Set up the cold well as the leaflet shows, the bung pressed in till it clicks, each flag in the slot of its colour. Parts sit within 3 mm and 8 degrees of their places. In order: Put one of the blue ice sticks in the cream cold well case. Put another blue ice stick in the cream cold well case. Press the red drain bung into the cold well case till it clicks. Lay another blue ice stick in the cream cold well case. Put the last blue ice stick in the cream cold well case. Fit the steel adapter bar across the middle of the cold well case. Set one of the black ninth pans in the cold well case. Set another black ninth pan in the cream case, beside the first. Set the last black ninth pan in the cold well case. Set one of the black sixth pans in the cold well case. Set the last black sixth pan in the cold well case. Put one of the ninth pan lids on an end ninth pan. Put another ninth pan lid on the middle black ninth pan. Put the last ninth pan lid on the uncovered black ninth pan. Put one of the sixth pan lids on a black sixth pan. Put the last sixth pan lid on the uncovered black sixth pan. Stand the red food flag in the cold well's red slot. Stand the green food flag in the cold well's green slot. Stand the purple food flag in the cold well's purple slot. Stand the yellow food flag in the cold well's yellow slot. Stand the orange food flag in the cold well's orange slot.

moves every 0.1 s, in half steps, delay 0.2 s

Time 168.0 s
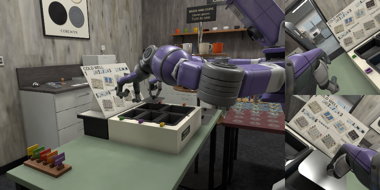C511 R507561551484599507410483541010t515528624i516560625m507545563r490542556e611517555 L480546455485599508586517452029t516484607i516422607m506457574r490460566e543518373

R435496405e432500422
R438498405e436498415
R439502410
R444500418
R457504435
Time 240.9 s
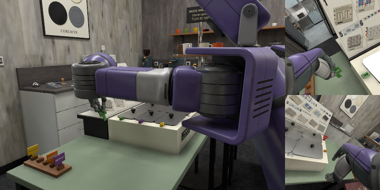C511 R593546519491599514446483582032t516515624i515580625m506544575r490540566e675522457 L453559480521598504587483453000t515461624i523447626m507446625r489457556e464513392

L529496552500498493500
L520502545499500495500
L512510531500500496500
L505508515
hold
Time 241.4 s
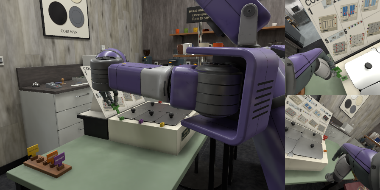C511 R593546519491599514446483582032t516515624i515580625m506544575r490540566e675522457 L462558493528596503586476454000t515461624i523447626m507446625r489457556e472513404

hold
L500500500
hold
L505504499499498502500
L509508496499494502500
L510510494499492502500
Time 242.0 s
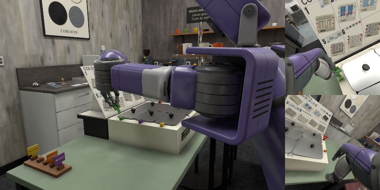C511 R593546519490599514446483582032t516515624i515580625m506544575r490540566e675522457 L463558494529596504586476454000t515461624i523447626m507446625r489457556e472514405

L509510496499492502500
L507510497
L503512499
L498508499
L497504501
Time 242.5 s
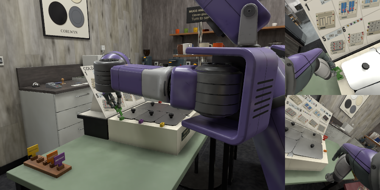C511 R593546519490599514446483582032t516515624i515580625m506544575r490540566e675522457 L465561493527596505588477459000t515461624i523447626m507446625r489457556e472515404

L496500500
L497500498
L501500498500500507500
L508498498501502517500
L511498497501502522500
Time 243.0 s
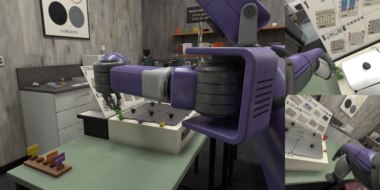C511 R593546519490599514446483582032t516515624i515580625m506544575r490540566e675522457 L464562492525597505589479459000t515461624i523447626m507446625r489457556e472515404

L511498497501502522500
L514500499502502524500
L519504500501502529500
L522504499502502532500e508490510
L521504501501502529500e512488514
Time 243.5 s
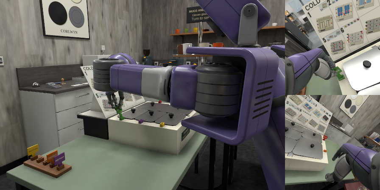C511 R593546519490599514446483582032t516515624i515580625m506544575r490540566e675522457 L467562492506600506590497457000t515461624i523447626m507446625r489457556e472514404

L513502501500500519500
hold
hold
hold
L502504501
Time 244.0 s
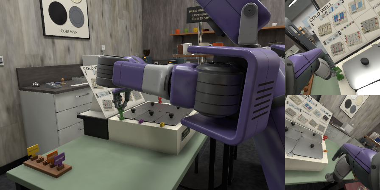C511 R593546519490599514446483582032t516515624i515580625m506544575r490540566e675522457 L469563492489599506589513457000t515461624i523447626m507446625r489457556e474512406

L502508501
L502510501
L500508500
hold
hold
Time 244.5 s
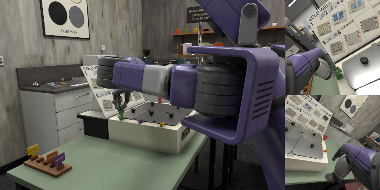C511 R593546519490599514446483582032t516515624i515580625m506544575r490540566e675522457 L470564492489599506589513457000t515461624i523447626m507446625r489457556e474513406

hold
Lt501493498i499504499m499504498
L500498500t501500500i500501500m500501500
L500496500t500501500i500499500m500499500
L500496500t500501500i500498500m500498500
L500496500t500501500i500497500m500497500
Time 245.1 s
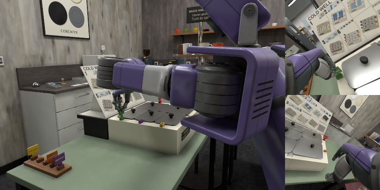C511 R593546519490599514446483582032t516515624i515580625m506544575r490540566e675522457 L470564492489599506589513457001t515463625i524446626m506446626r489457556e474513406

L500494500t500502500i500497500m500497500
L500480500t500508500i500491500m500492500r500501504
L500464500t500513500i500487500m500488500r500501505
L499456497t500512500i500487500m500488500r501501505
L498460492m500492500r501501505
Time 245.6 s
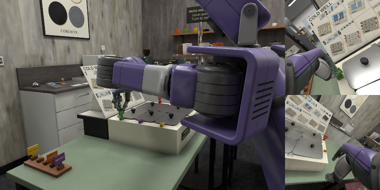C511 R593546519490599514446483582032t516515624i515580625m506544575r490540566e675522457 L470560492489599506589513457019t515470625i524436626m506436625r489458559e474511406

L497482475r500501505
L491506457500502500500r500501504e471494462
L488518446
L487518443
L487516452
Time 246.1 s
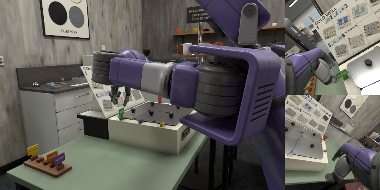C511 R593546519490599514446483582032t516515624i515580625m506544575r490540566e675522457 L468556486489599507589513456034t515478625i524429626m506429625r490460566e469508399

L481514465
L464518460498502499500
L448524446e470506438
L436528432
L427530424500502500500
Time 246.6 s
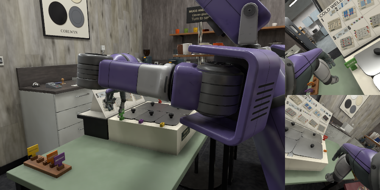C511 R593546519490599514446483582032t516515624i515580625m506544575r490540566e675522457 L462561473489599507589513455034t515478625i524428626m506429625r490460566e462511386

L425534423
L425534423498502499500e482514410
L425534423498502499500e487510408
L426532425500502500500e493512414
L425534423500502500500e497516415
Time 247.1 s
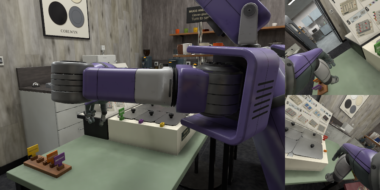C511 R593546519490598514446483582032t516515624i515580625m506544575r490540566e675521457 L443569453489599506588512454034t515478625i524428626m506429625r490460566e455515362

L426528425500502500500e502514422
L429532425499502502500e506512427
L435530433500502500500
L449524449500502500500
L465520465
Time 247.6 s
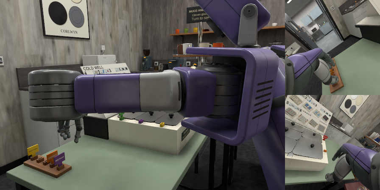C511 R593546519490598514446483582032t516515624i515580625m506544575r490540566e675522457 L422578431489599506587512452034t515478625i524428626m506429625r490460566e456518342

L484510484
hold
hold
hold
L500512500t500493500i500507500m500505500
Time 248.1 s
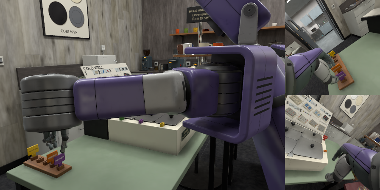C511 R593546519490599514446483582032t516515624i515580625m506544575r490540566e675522457 L417581426489599506586512451034t515478625i524428626m506429625r490460566e457520338

L500526500
L501534498t500493500i500508500m500505500
L501532498t500494500i500508500m500505500
L501526498t500495500i500507500m500505500
L502518501t500494499i500508499m500506499
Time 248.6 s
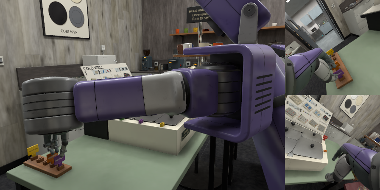C511 R593546519490599514446483582032t516515624i515580625m506544575r490540566e675522457 L417587426489599506586512451018t515470625i524438626m506435626r490460566e457522339

Lt500494499i500508499m500506499
L500504500t500495500i500507500m500505500
Lm500504500
Lt500501500i500501499m500504500
Lm500505500
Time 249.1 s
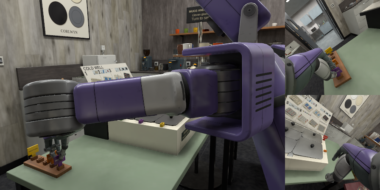C511 R593546519490599514446483582032t516515624i515580625m506544575r490540566e675522457 L417590426489599506586512451003t515463625i524447627m506443625r490460566e457523339

Lm500504500
L500498500t500495499i500503499m500499500
L500488500t501488497i499505499m500501499r500500499
L500476500t501483495i498507498m499503498r500500497
L500468500500500500500t502483494i497508497m499505497
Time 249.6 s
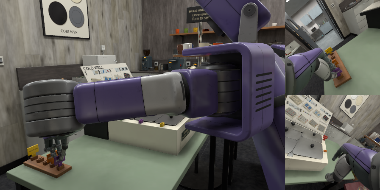C511 R593546519490599514446483582032t516515624i515580625m506544575r490540566e675522457 L417589426489599506586512451001t515464625i524450626m506447625r490460566e457522339

L503462502i497510496r500500497
L522458511499500497500m500506497r500500497e499480502
L545454522500500493500t503485495
L570456535499498490500r500500497
L587464542498498487500
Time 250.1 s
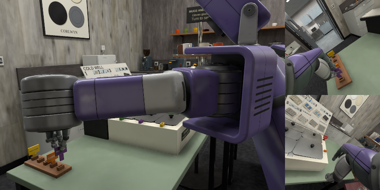C511 R593546519490599514446483582032t516515624i515580625m506544575r490540566e675522457 L424577429493600506587510452000t514463624i524450626m506446625r490460561e457518339

L597468549498500485500r500499497
L599472550498500485500e494480557
L596474550499498486500e496478558
L595474552499498486500r500499499e499478564
L592472560498500485500
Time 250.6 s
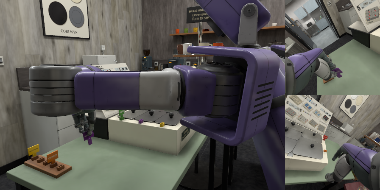C511 R593546519490599514446483582032t516515624i515580625m506544575r490540566e675522457 L450569442505600506588498453000t514463624i524450626m506446625r490459557e455514351

L587472566497500486500
L577472574499500486500t503485495r500499499
L570470581499500486500e518482590
L568470585499500486500e527480595
L564470585499498486500e532484591
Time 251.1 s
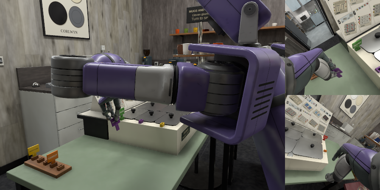C511 R593546519491599514446483582032t516515624i515580625m506544575r490540566e675521457 L470563459517598504587487453000t514463624i524450626m506446625r490457556e458510374

L558476579501498487500e533490581
L550486565500500488500e532498568
L539496551e525500548
L527506537500500496500
L512506519
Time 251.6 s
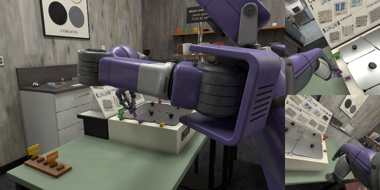C511 R593546519491599514446483582032t516515624i515580625m506544575r490540566e675522457 L484557478527596503586477454000t514463624i524450626m506447625r490457556e466508394

hold
L500500500
Lt504485495
hold
hold
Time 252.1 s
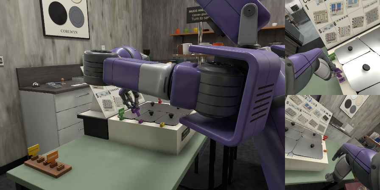C511 R593546519490599514446483582032t516515624i515580625m506544575r490540566e675522457 L486558481528596503586476454000t514463624i524450626m506447625r490457556e467508396

L501504498498494499500
L504506498496490500500
L507508497492484498500
L507510497490482497500
L507510497490484497500
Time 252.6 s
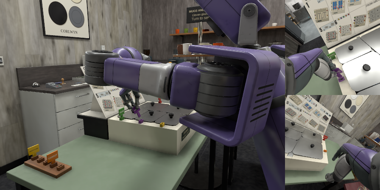C511 R593546519490599514446483582032t516515624i515580625m506544575r490540566e675522457 L487560480530596502589473463000t515463624i524450626m506447625r490457556e468508398

L504508498492486498500
L501508498496492500500
L500512500
L498510499
hold
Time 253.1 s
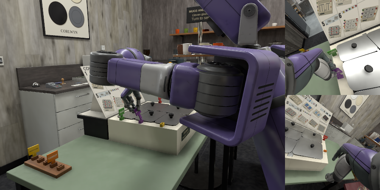C511 R593546519490599514446483582032t516515624i515580625m506544575r490540566e675522457 L488562480531595500591471471000t515463624i524450626m506447625r490457556e470509401

L496502500
L494500499
L499500497499500509500
L508498498501502517500
L514498499502504520500
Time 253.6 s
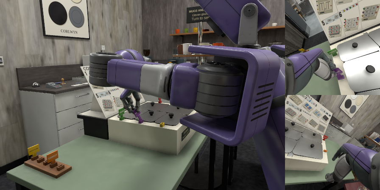C511 R593546519490599514446483582032t516515624i515580625m506544575r490540566e675522457 L487563479528596500592473471000t515463624i524450626m506447625r490457556e470509401

L514498499501502522500
L514500499501502526500
L519502500502502532500e522478522
L521502501502502532500
L519500500501500529500
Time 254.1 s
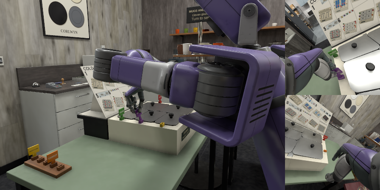C511 R593546519490599514446483582032t516515624i515580625m506544575r490540566e675522457 L491563479503600501595498469000t515463624i524450626m506447625r490457556e474506405

L510502499501500517500
Lt505485495i497510496m499507496
L500500500
hold
hold
